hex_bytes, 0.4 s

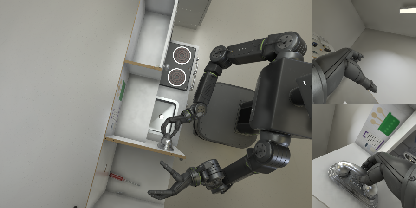R 61 1000 -30, -38 -19 -91, -91 -10 40, 18, tips 12 24 104, 18 55 105, 4 54 105, -11 52 102, -23 52 92. L 8 732 -163, -91 -4 40, 37 33 87, 81, tips 13 10 103, 18 -89 104, 3 -89 105, -11 -90 102, -24 -88 86. Camera 1211, 1 99 11, 100 -1 0

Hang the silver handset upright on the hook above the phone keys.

7BA7F77F47FF800800F578008008008008008008008008008008008008008008008018038027FF800800000800800800800800800800800800800800800800800800
